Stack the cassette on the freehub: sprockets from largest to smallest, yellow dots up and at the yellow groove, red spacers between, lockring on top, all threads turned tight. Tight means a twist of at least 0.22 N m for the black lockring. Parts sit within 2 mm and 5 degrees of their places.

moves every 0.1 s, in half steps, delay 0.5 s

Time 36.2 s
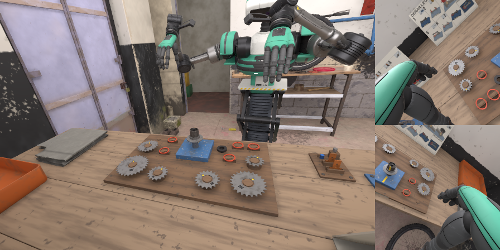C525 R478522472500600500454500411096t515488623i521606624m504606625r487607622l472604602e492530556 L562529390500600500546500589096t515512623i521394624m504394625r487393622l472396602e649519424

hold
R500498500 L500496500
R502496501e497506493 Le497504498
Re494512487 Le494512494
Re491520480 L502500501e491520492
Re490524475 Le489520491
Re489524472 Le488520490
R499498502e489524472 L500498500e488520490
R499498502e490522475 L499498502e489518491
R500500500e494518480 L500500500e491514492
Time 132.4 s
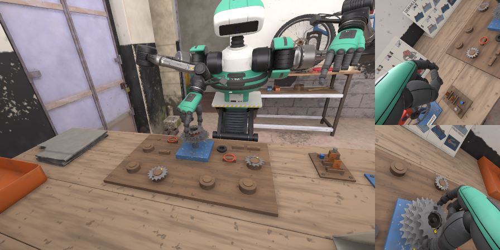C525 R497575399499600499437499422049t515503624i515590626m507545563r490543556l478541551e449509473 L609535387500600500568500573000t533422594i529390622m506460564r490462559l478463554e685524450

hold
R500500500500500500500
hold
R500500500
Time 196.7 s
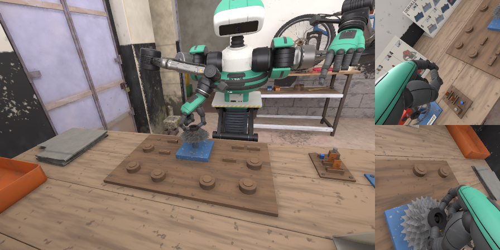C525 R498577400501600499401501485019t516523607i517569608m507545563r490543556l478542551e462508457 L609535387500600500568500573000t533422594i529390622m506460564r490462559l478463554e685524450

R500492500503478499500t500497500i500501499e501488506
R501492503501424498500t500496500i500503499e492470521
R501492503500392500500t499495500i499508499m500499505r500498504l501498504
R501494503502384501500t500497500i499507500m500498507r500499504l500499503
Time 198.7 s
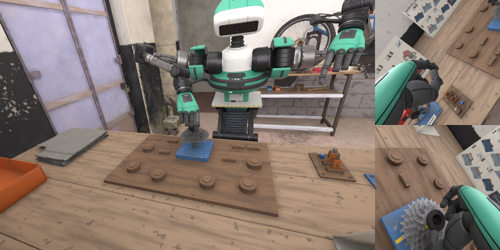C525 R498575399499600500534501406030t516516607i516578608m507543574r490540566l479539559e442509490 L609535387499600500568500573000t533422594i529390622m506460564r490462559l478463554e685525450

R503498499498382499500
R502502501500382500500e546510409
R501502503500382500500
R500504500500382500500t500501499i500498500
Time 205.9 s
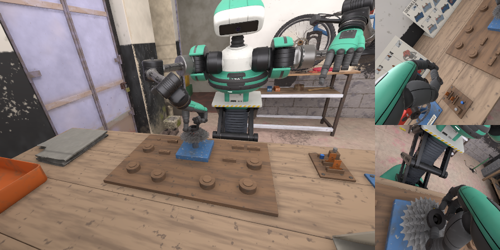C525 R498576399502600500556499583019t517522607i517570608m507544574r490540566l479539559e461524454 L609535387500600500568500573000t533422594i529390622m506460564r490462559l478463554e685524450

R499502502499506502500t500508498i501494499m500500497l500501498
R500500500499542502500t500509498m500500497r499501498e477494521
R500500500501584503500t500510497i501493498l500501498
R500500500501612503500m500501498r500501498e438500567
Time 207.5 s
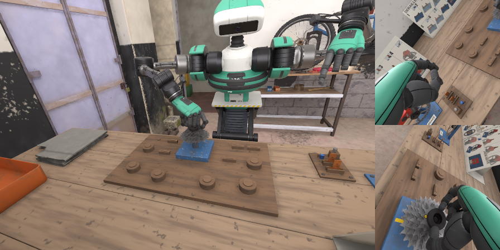C525 R498576399500600501575501433020t517523607i517570607m507545563r490543557l478542552e441519488 L609535387500600500568500573000t533422594i529390622m506460564r490462559l478463554e685524450

R500500500499612502500
R500500500501618503500e542474408
R500500500501620503500
R502500501501618503500e564472399
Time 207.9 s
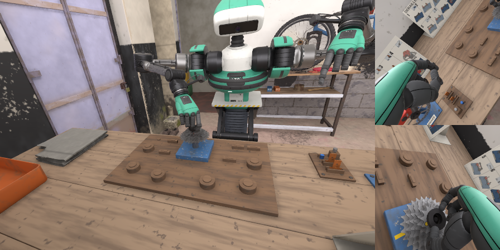C525 R497576399500600501520501402019t517523607i517570608m507545563r490543557l478542551e441517489 L609535387500600500568500573000t533422594i529390622m506460564r490462559l478463554e685524450

R502500501501618503500
R502502501503618502500e575472415
R503502499503618502500e582454427
R503502499502618504500t501512495e590434444
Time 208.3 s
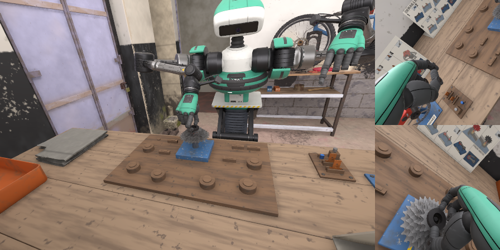C525 R497576399501600501445501416019t517523607i517570607m507545563r490543557l478542551e447514473 L609535387500600500568500573000t533422594i529390622m506460564r490462559l478463554e685524450

R503502499501618503500t501506498i501495498e588440454
R500504500500618500500t499500500i500499500e570466464
R500502500500590500500t499499500i500501500e544484479
R498500499502546501500t499497501
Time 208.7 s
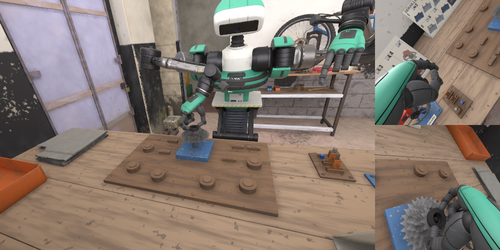C525 R498576400502600500401502483019t517523607i517570607m507545563r490543557l478542551e462508457 L609535387500600500568500573000t533422594i529390622m506460564r490462559l478463554e685524450

R498496499499484502500i500502500
R497494501499430502500t500496500i499503500e490474520
R499494502500394500500t499495500i499506500m500499504r500499504l500499501
R499494502500384500500m500499507l501497503
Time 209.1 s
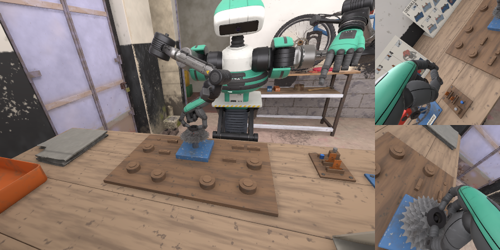C525 R498577400501600500420501560020t517523606i517571607m507545563r490543557l478542551e475500450 L609535387499600500568500573000t533422594i529390622m506460564r490462559l478463554e685524450

R497496501500382500500m500498507r500497505l500499503
R496496500499384502500m500500506r500498504l501499505
R496498500499384502500m500500504r500498503e432494573
R498498499498384499500r500500502l501499504
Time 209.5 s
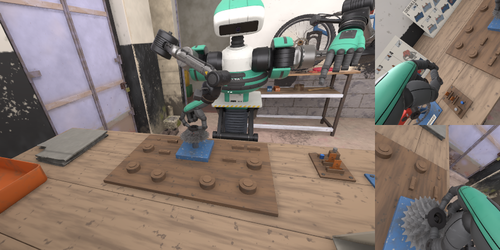C525 R498576400501600500409501542025t517519607i517574607m507545563r490543557l478542551e474496453 L609535387499600501568500573000t533422594i529390622m506460564r490462559l478463554e685524450

R499498497499384497500m499500502r500500502e414540590
R497498498500384500500
R497500498500386500500r500500502l500500501
R499500497498392499500
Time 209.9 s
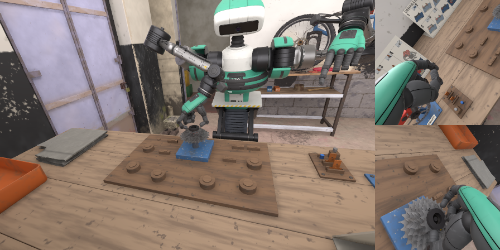C525 R498576400500600501408500462029t516516607i516578607m507543572r490540563l478540556e462493465 L609535387499600501568500573000t533422594i529390622m506460564r490462559l478463554e685524450

R500500496499400497500
R499498497499408497500
R500498496499414497500e483542515
R499500497499416497500e487556499
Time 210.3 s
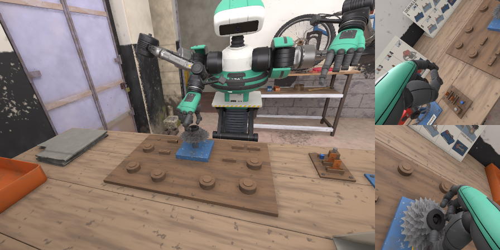C525 R497575399499600501465501406030t516516607i516578607m506543574r490540565l479539559e447502482 L609535387499600501568500573000t533422594i529390622m506460564r490462559l478463554e685524450

R498500499500414500500e492568486
R499502502500410500500
R502500501501400498500
R502500501499388497500
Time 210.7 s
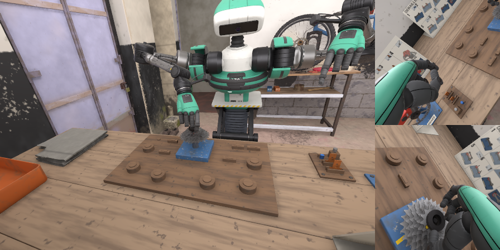C525 R498575399499600501533501406030t516516607i516578607m506543574r490540566l479539560e442509490 L609535387499600500568500573000t533422594i529390622m506460564r490462559l478463554e685524450

R503502502498382499500
R502502501498382499500
R502504501500382500500e556508405
R500506500502382501500t500501499i500498500
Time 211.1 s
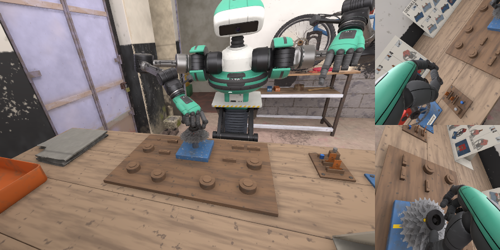C525 R498575399499600500581501441030t516516607i516578607m506543574r490540566l479539560e442520484 L609535387499600500568500573000t533422594i529390622m506460564r490462559l478463554e685525450

R500506500501382503500t501507499i501492500
R499506502501386503500t502512500i501489501e566496430
R500502500499422502500t501511500i501489501
R500500500t500500499i500501499m500500499r500501499l500500499
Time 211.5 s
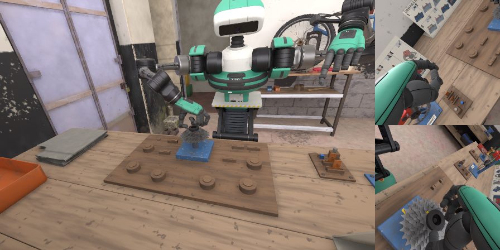C525 R498576399500600499598500518030t516516607i516578607m506543574r490540566l479539560e450524467 L609535387500600500568500573000t533422594i529390622m506460564r490462559l478463554e685524450

R499502502500494504500t499503498i501498497m501500497r500500498l500500498
Rt499508496i501493495r500500497l501500497
Rt499510497m500500497r500500497
Rt500513496i501490497m500500497r500500497l501501497
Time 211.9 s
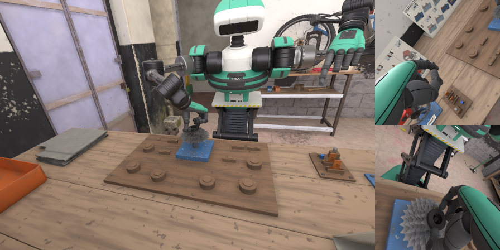C525 R498577399502600500556499583019t517522607i517570608m506543574r490540566l479539560e461524454 L609535387500600501568500573000t533422594i529390622m506460564r490462559l478463554e685524450

R502500501500504500500m500500497r500500497
R502500501500540500500m500500497r500500497l500500498
R503498499499584502500m500500497r500500497l500500498e453502548
R501498498499612502500m500500497l500500498
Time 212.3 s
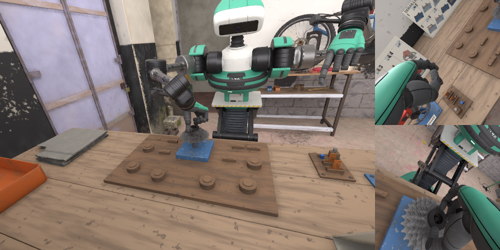C525 R498577399500600500550500586019t517522606i517570606m507543572r490540564l479539557e462524453 L609535387500600500568500573000t533422594i529390622m506460564r490462559l478463554e685524450

R501498498500618500500m500500497r500501498l500501498e436496582
R501498498501618498500
R501498498500618500500m500501498r499501498l500501498
R501498498500618500500e455486592
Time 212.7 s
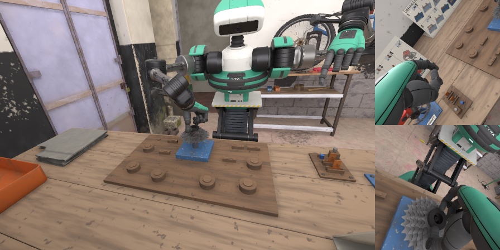C525 R498577399500600500565500576019t517522607i517570607m506543568r491540560l479540554e458524457 L609535387499600501568500573000t533422594i529390622m506460564r490462559l478463554e685524450

R499498497498616499500
R499498497498608499500m500501499r500502499
R499498497498598499500e488474549
R499498497500594500500
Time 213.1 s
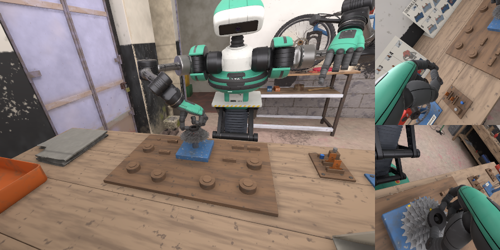C525 R498577399499600500600501495019t517522607i517570607m506543564r490541557l479541552e446524474 L609535387499600500568500573000t533422594i529390622m506460564r490462559l478463554e685524450

R499498497501592498500
R499498497500592500500
R497498498500596500500e507500478
R497498498502606501500
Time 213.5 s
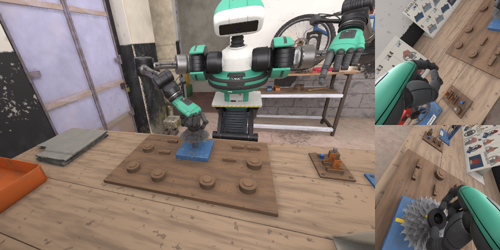C525 R498577399499600500575501433020t517523607i517570607m506545563r490542556l478541551e440519488 L609535387499600500568500573000t533422594i529390622m506460564r490462559l478463554e686524450

R497498501502614501500
R497500501502618501500
R499500502502618501500e555474400
R499500502502620501500e564472399
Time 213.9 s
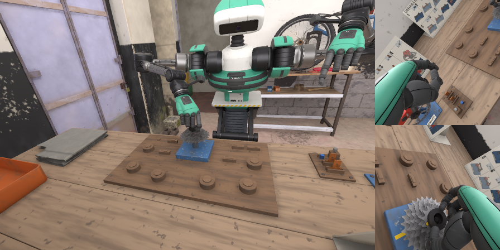C525 R498577399500600500520500402020t516523607i517570607m506545563r490543556l479541551e441517489 L609535387500600500568500573000t533422594i529390622m506460564r490462559l478463554e686524450

R499498502503620502500
R501500503503620502500e573478416
R503500502503618502500e582454427
R503500502503618502500i502490497l500501500e590434444
